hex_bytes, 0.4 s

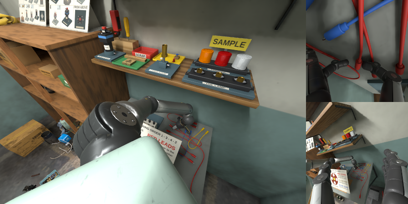R 418 238 -105, 3 7 100, 94 34 -5, 126, tips 0 -75 145, 23 74 147, 0 74 147, -23 74 147. L 209 808 556, -12 91 39, -87 9 -49, 28, tips 0 19 129, 23 -101 131, 0 -26 134, -23 -101 131. Base. Head 61 43. Camera 813, 0 68 73, 100 0 0

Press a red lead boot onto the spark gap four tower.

8007F88068008008000008008008008008008008008008008008008007FD7FF805800800800D388008008008008008008008957BB800800800800800800800800
